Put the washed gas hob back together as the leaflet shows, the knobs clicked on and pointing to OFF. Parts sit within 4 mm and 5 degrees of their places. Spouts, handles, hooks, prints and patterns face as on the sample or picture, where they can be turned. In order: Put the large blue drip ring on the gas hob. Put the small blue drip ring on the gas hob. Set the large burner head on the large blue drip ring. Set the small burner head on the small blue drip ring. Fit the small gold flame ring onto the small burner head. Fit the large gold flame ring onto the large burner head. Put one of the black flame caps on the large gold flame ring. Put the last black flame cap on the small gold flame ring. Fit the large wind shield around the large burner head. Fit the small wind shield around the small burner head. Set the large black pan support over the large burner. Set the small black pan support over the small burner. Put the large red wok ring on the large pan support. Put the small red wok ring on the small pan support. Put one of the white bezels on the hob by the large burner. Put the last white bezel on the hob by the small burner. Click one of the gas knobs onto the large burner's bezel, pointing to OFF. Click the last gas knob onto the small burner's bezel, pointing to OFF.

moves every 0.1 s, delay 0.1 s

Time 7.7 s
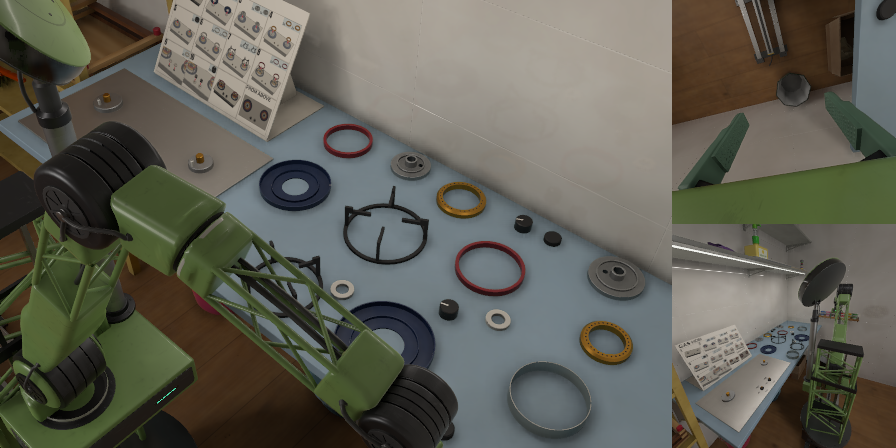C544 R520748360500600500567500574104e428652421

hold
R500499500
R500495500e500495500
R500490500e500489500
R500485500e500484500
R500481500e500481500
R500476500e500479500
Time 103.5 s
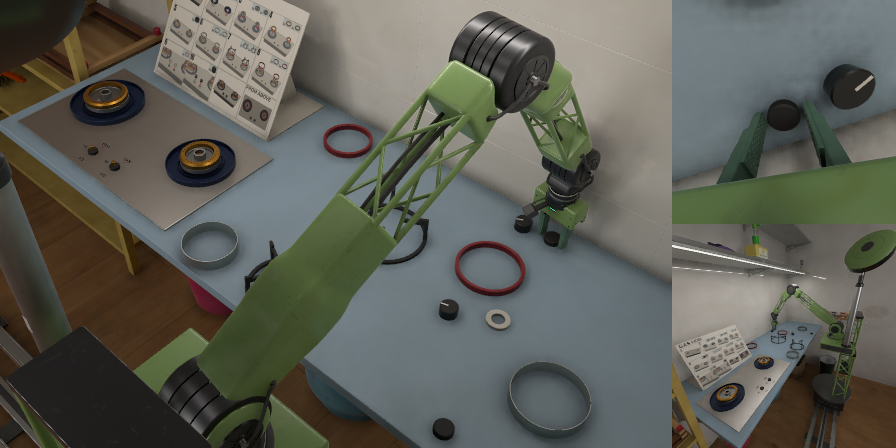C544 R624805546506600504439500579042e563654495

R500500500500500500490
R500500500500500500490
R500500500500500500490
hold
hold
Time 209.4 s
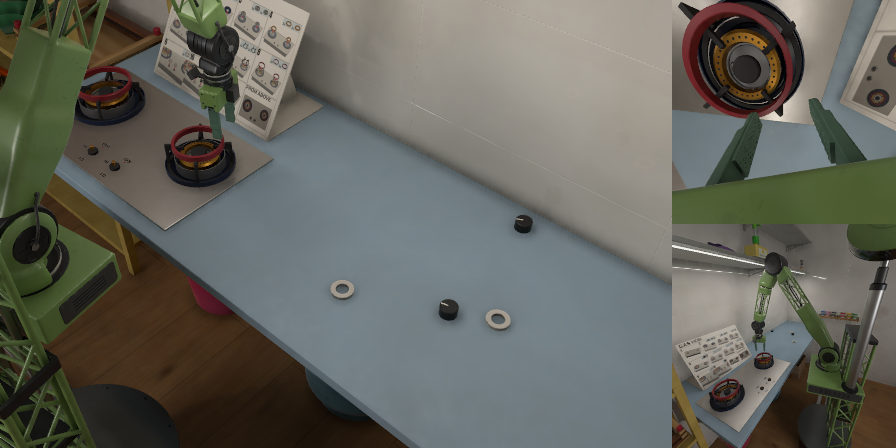C544 R431779616500600500534500594063e404609581

hold
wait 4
R501500500 B500500497
B500498489
B499497478
B499495466
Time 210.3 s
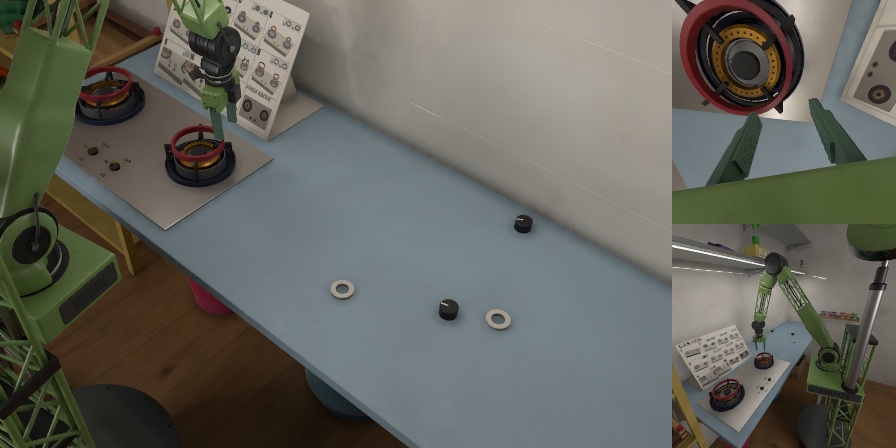C544 R434779615500600500535500594063e406609580

B500494455
B499492445
B499491437
B500490431
R500500500 B500489427
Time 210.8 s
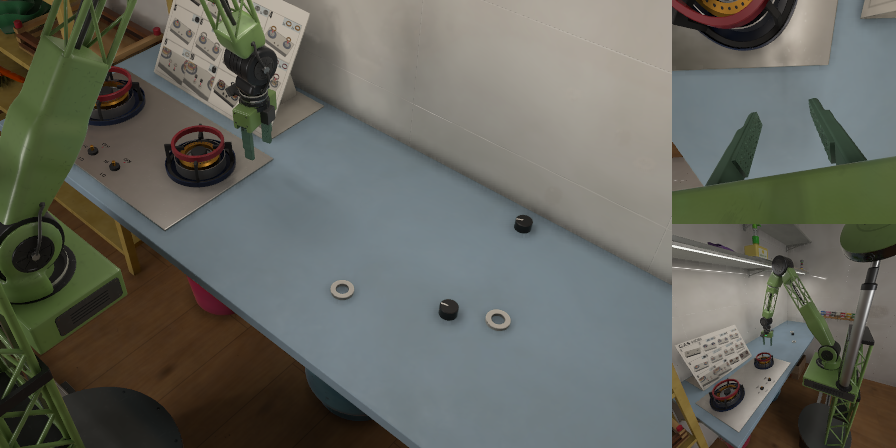C544 R457779593500600500551500586063e424609563

B500489424
B502489423
B503489424
B502490427
B502491432
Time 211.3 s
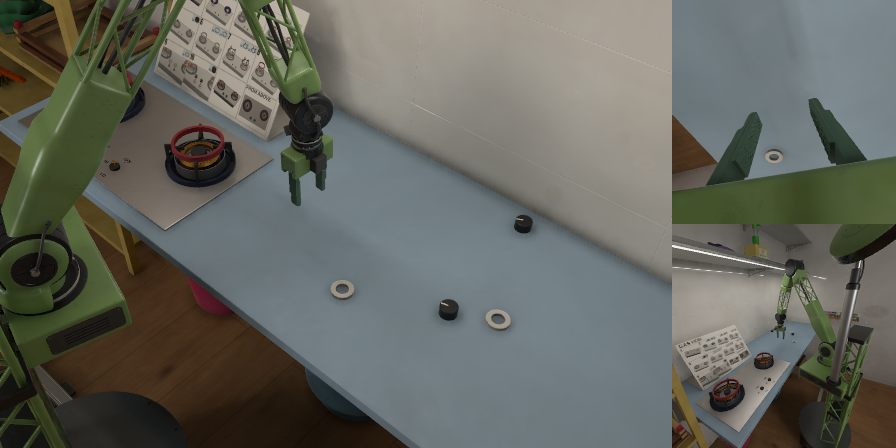C544 R487779551500600500573500568063e447609532

B503492438
B504493447
B503494456
B502496467
B501498478
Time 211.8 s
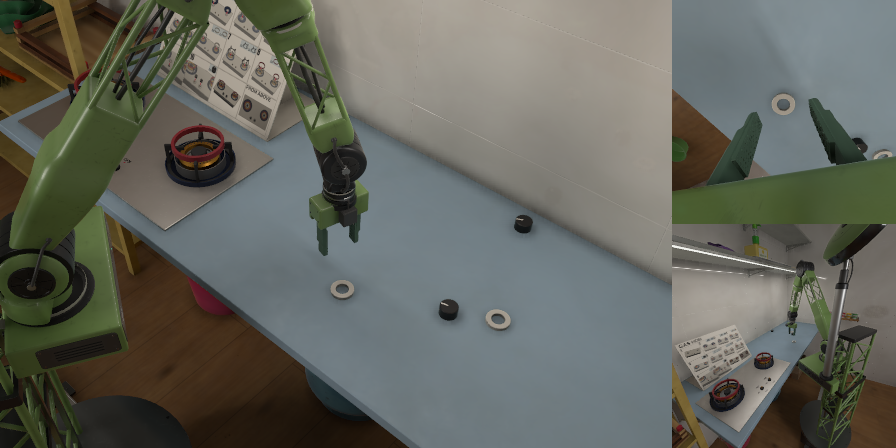C544 R502779514500600500587500550063e458609504

B500499490
hold
hold
hold
R500500500
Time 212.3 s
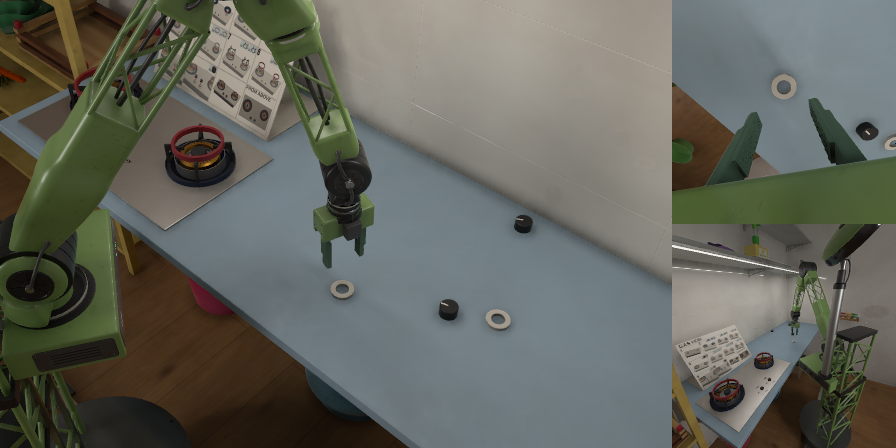C544 R504779507500600500589500546063e460609500

hold
hold
hold
R500507501
R500516501
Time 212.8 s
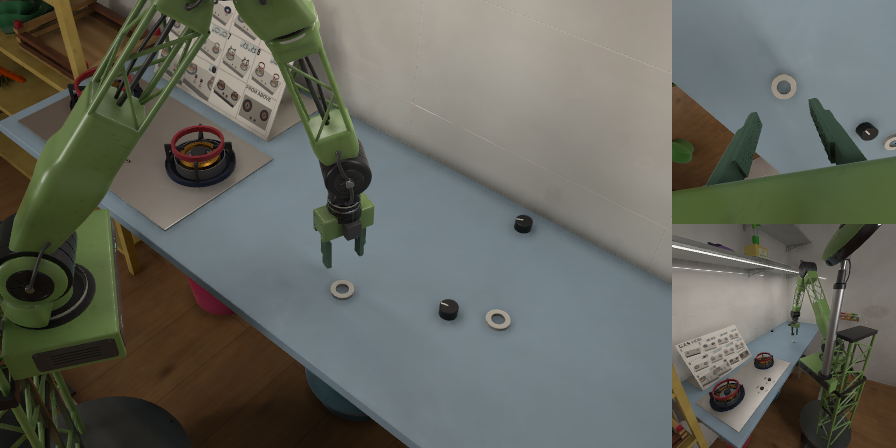C544 R504779507500600500589500546063e460609500

R500531502
R499541502
R500542502
R500536501
R499524500
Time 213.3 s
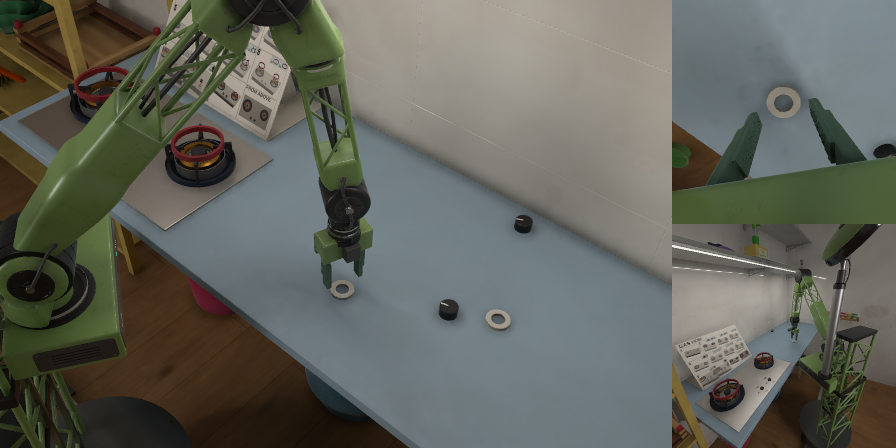C544 R504797508500600500589500546063e474621503

R500515500
R499509500
R499508501500500500460
R500504500500500500460
R501500499500500500460
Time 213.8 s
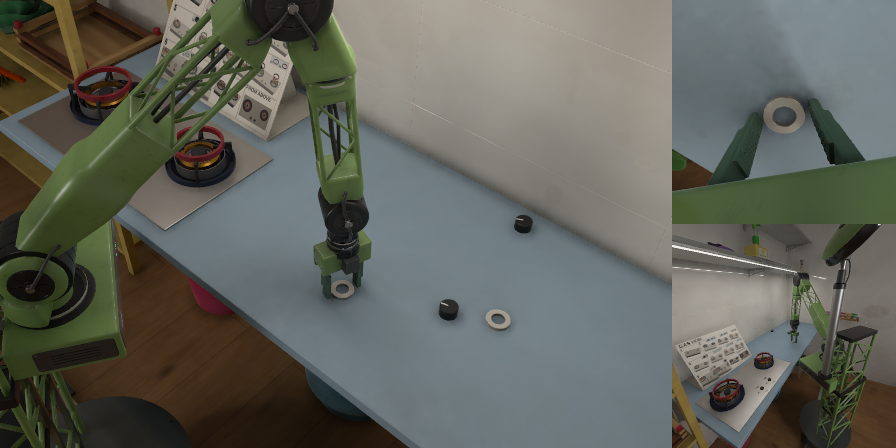C544 R504805508500600500589500546057e481628504

R501499499500500500460
R500500500500500500490
R499500500500500500490
R500500500500500500490
hold
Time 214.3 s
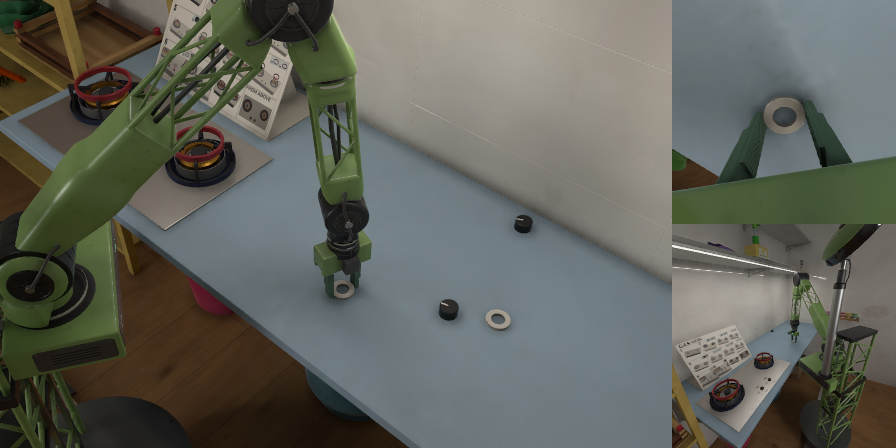C544 R504805508500600500589500546048e482628504

hold
R500493500
R500484500
R499470500
R499459501
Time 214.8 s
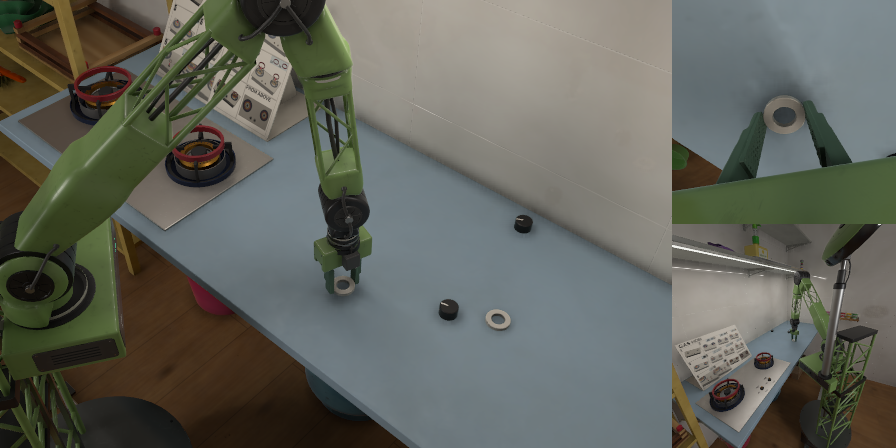C544 R504800508500600500589500546048e479625504

R496453509
R492456518500499500500
R486469530500497501500
R482483537500496501500
R485494532
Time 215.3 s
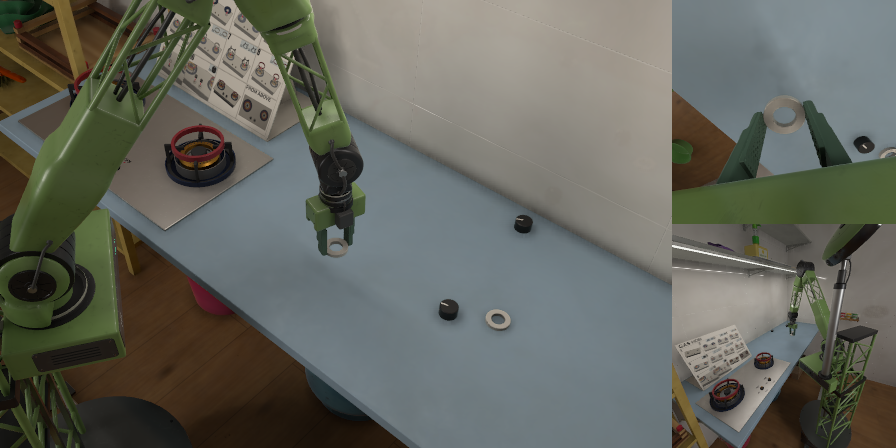C544 R499779518500600500587500549048e458609506

R491499520500499500500
R496500509
hold
hold
hold
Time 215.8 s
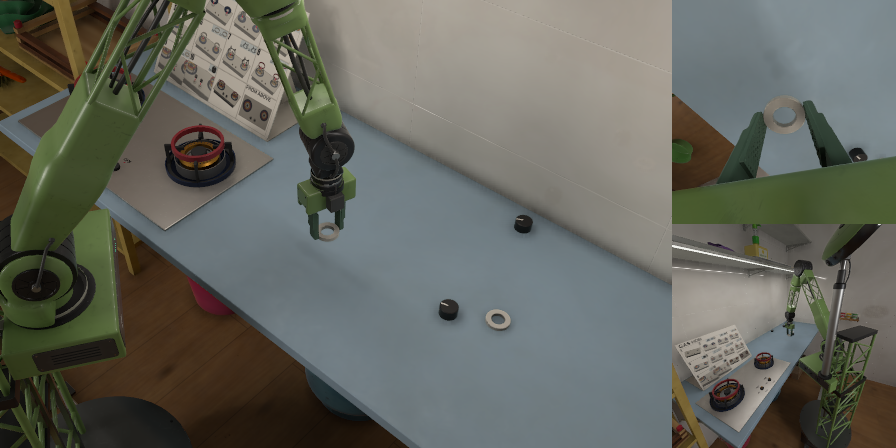C544 R495778526500600500586500550048e454608513

hold
B500500504
B501499511
B501499519
B501498526
B501497533
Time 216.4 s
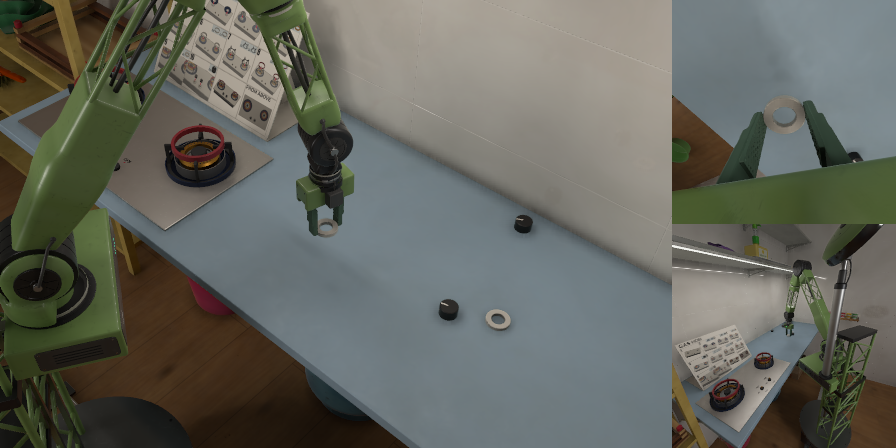C544 R494778530500600500585500553048e454608516

B502496540
B503496547
B502496554
B502495559
B503494564
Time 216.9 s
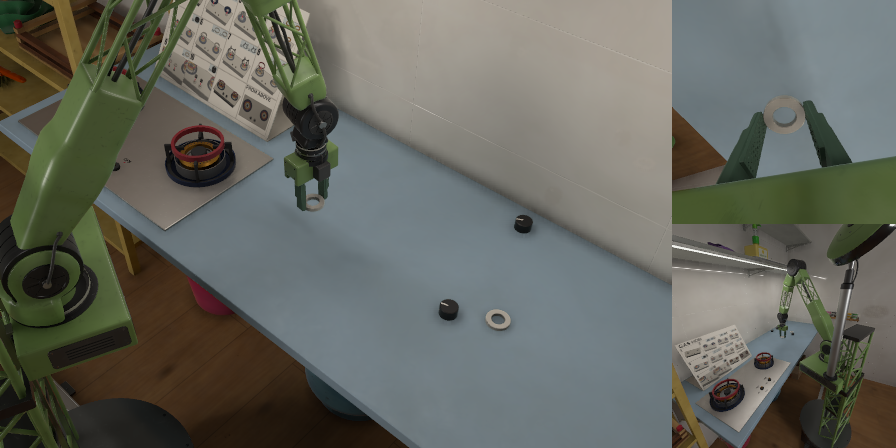C544 R486778551500600500575500566048e448608531

B502493569
B502492573
R499500500501500500500 B502492576
B501492579
B501491581
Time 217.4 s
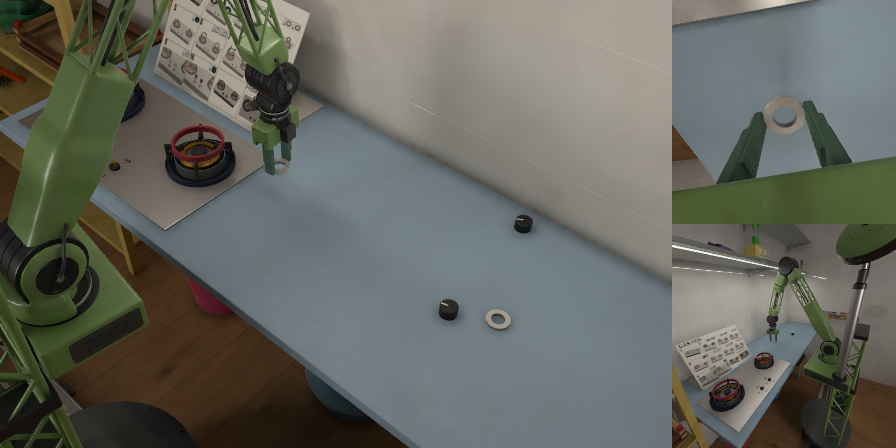C544 R464778582500600500555500583048e433608552

R500499500 B501491582
B500490582
B499491583
B499491582
B498491580
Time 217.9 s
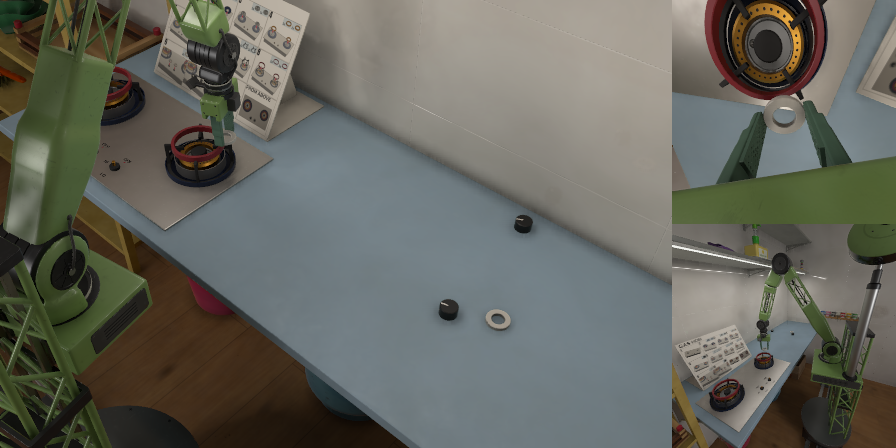C544 R429778608500600500527500596048e409608570

B497492578
B498492575
B498493572
B497494568
B497495563
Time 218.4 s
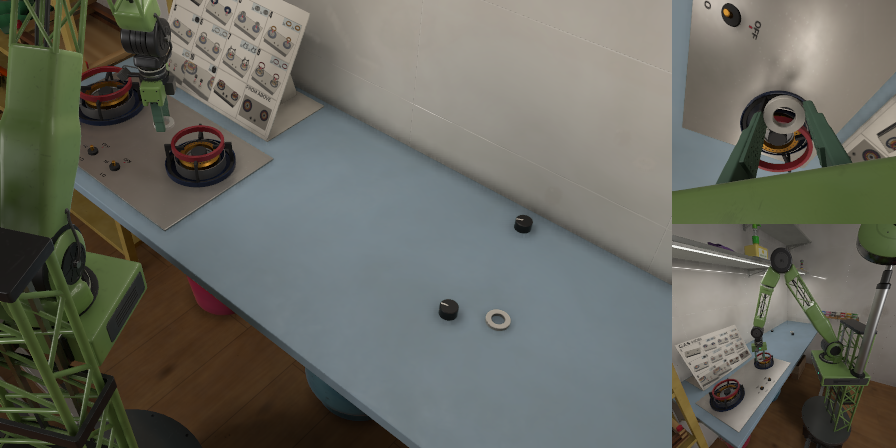C544 R390778621500600500498500600048e381608579

B497495557
B497496551
B497497544
B498497538
B498497531
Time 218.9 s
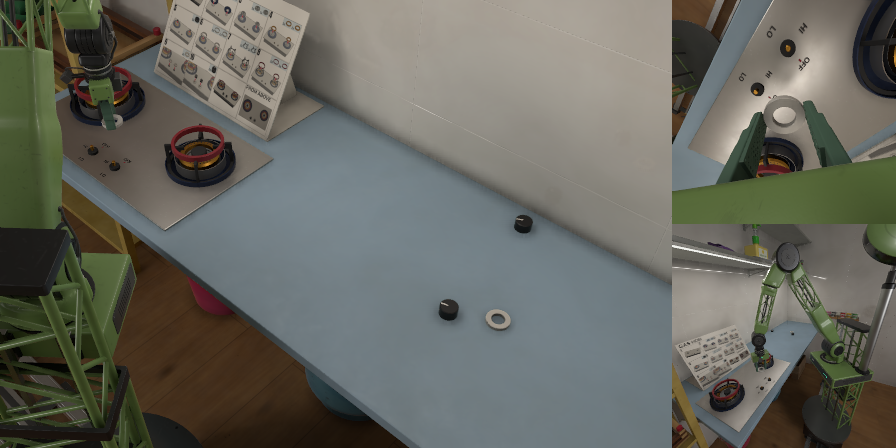C544 R359778622500600500477500597048e359607579

B498498524
B499499516
B500500508
hold
hold
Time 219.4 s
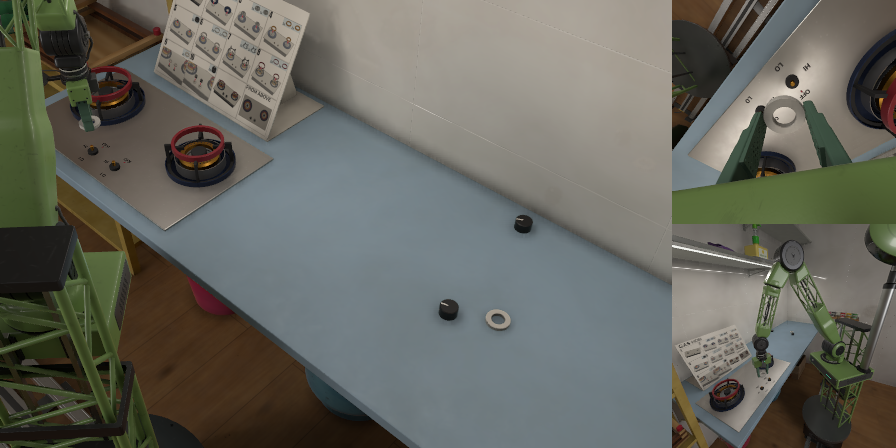C544 R347778620500600500469500595048e351607577

hold
hold
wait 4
R498506502
R495513504
R491526508
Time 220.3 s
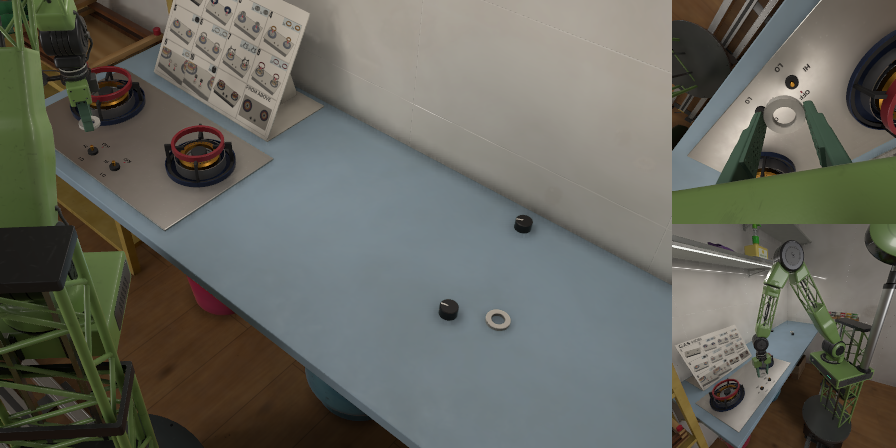C544 R347779621500600500469500595048e351608578

R489536509
R492540507
R496536503
R499526501
R500517500
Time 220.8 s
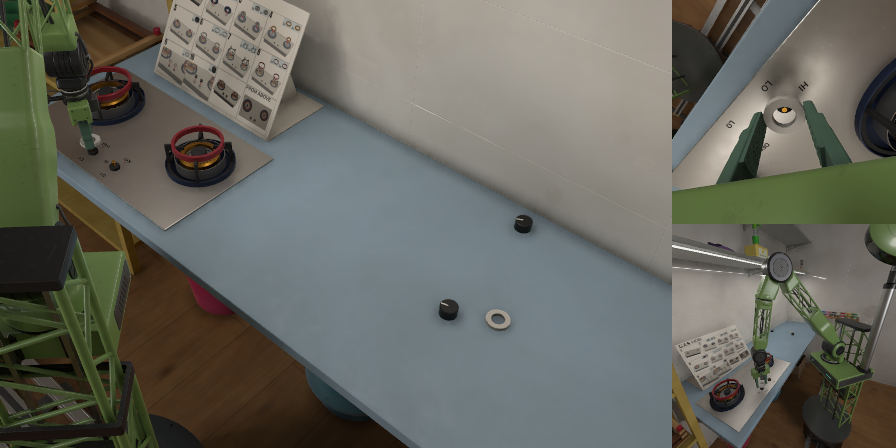C544 R343797624500600500469500595048e346622595

R500512499
R500509500
R500505500
hold
R500501500
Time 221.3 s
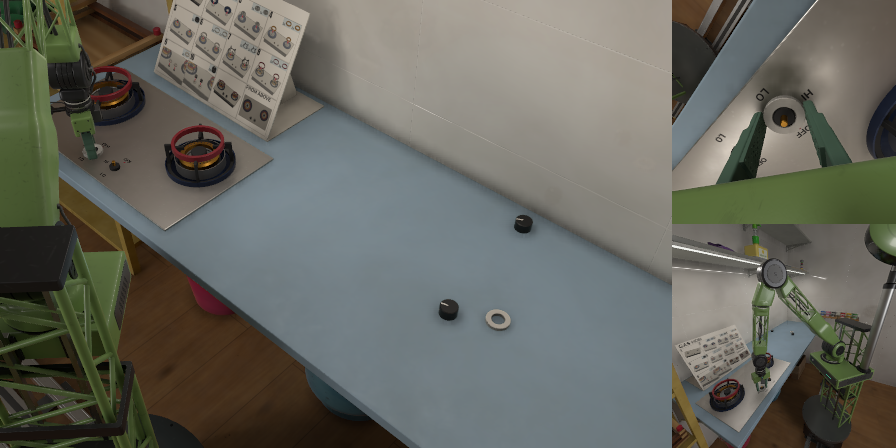C544 R343803624500600500469500595048e346627600

hold
R500501500500500500510
R500501500500500500507
hold
hold
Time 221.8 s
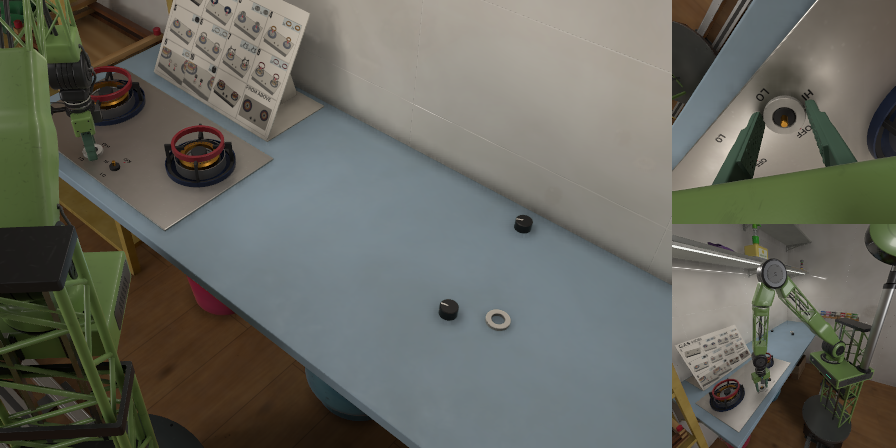C544 R343803624500600500469500595058e346627600

R500498500
R500494500
R500487500
R500476500
R501466500500500500506
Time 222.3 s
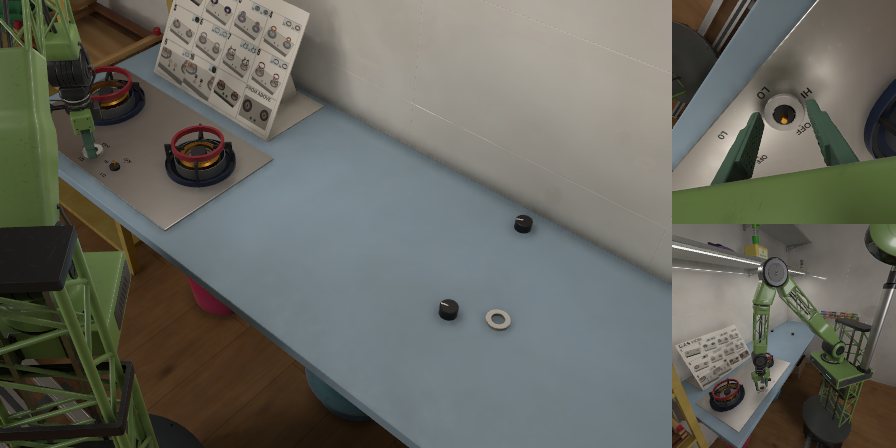C544 R343801624500600500469500595056e346625598

R505459503500499500500
R510458509500497500500
R518468516500495500500
R523481520500495500500
R521493518499496500500
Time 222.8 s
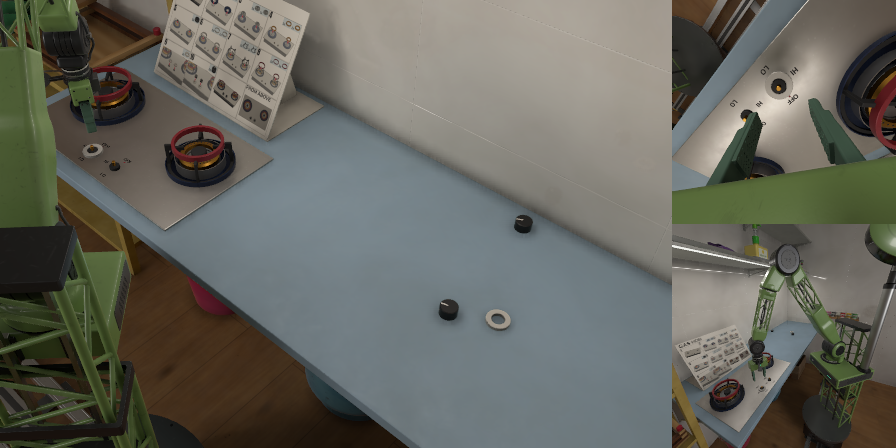C544 R347781627500600500465499594062e351611583

R513498511500497499500
R506500505500498499500
hold
hold
hold
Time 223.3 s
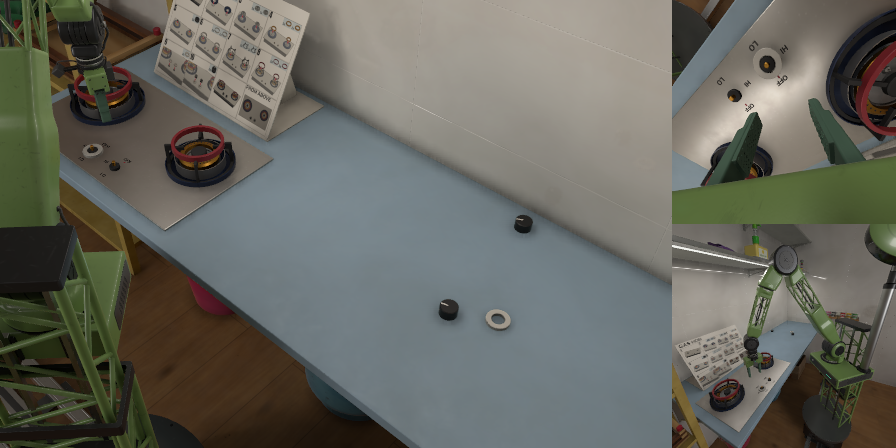C544 R354779633500600500461500592062e356611583

B499499498
B495495492
B490490482
B484484472
B479478464
